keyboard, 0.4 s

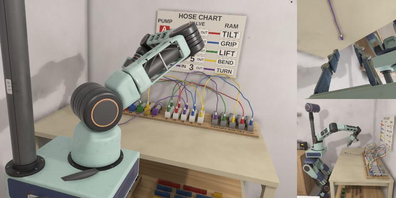R -116 336 1046, -46 82 -35, 70 9 -70, 47. Camera 1295, 2 31 95, 100 -7 0

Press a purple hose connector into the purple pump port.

> a52 f63 s15 k14 e5 j9 z4
